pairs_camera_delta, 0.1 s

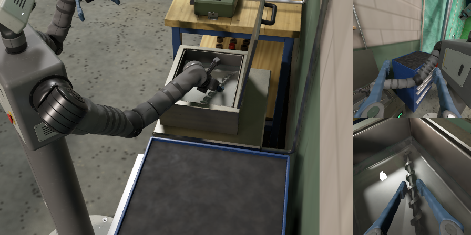R 174 -120 1943, 42 19 89, 80 39 -46, 26. L -273 -387 1581, 48 65 -59, -87 47 -18, 124. Camera 2056, -4 -72 -69

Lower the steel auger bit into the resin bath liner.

R: position x=+0 y=+3 z=+1 rotation rx=-0.1 ry=-0.3 rz=+0.3 grip=+30 | L: position x=+0 y=+0 z=+0
